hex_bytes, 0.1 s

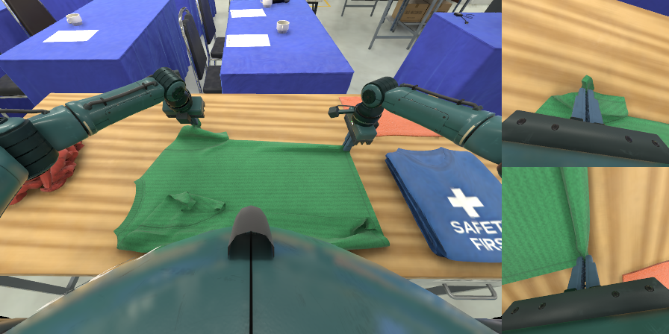R 318 483 466, 2 100 9, -1 -9 100, 4. L -196 447 550, 1 89 45, 100 0 -1, 3. Base. Head 0 52. Camera 1315, 0 79 62, 100 0 0

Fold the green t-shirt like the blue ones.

7FD7D87D97C8817803FD27AB80575F800800800FDC800800800800800
